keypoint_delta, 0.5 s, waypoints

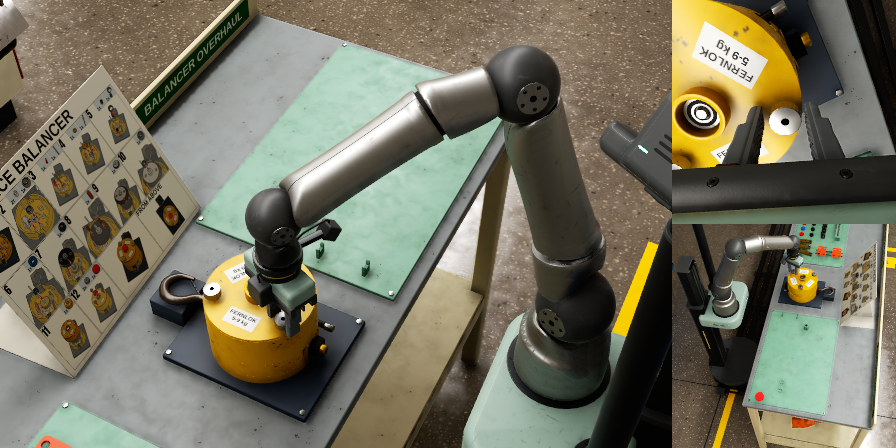R -94 1167 871, 0 100 0, 63 0 -77, 36. Camera 2236, -1 74 67, 100 1 0

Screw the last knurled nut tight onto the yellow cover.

R500500500480500453520500546
